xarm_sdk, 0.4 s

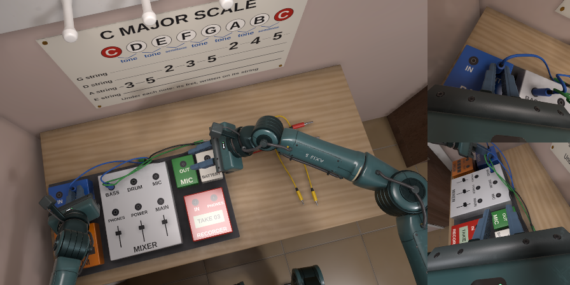R 560 165 166, 5 80 -60, 100 -7 -1, 28. L 565 495 81, 70 13 -70, 20 -98 1, 13. Base. Camera 347 155 1039, 27 -5 -96, -23 -97 -1
right.set_servo_cartesian([559.8, 165.0, 165.7, -179.0, -53.3, 85.1])
right.set_gripper_position(219)
left.set_servo_cartesian([565.0, 494.6, 81.2, 178.9, -45.7, 12.3])
left.set_gripper_position(98)
base.move(0.0, 0.0, 0.0)

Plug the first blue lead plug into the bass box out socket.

right.set_servo_cartesian([561.0, 165.9, 165.0, -178.8, -53.2, 85.0])
left.set_servo_cartesian([563.1, 494.2, 79.4, 178.9, -44.4, 12.4])
left.set_gripper_position(3)
base.move(-0.1, 0.0, 0.0)
